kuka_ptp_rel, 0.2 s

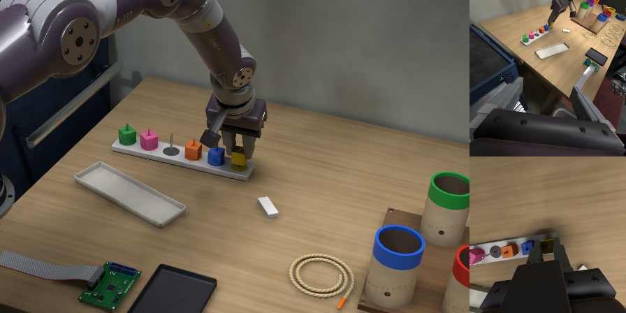R joints 26 72 -2 71 23 18 -40, 606 -423 56, 39 -5 -92, -11 -99 1, 24. L joints 5 5 60 108 103 51 10, 373 47 176, 32 -73 -60, -91 -42 2, 94. Torso joints 798. Camera -555 -598 782, 83 13 -54, 19 -98 6

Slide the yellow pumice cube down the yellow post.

R: PTP_REL {A1 -0.09, A2 1.13, A3 0.24, A4 -0.95, A5 0.46, A6 -0.41, A7 -0.41}
R: GRIP(19.5)
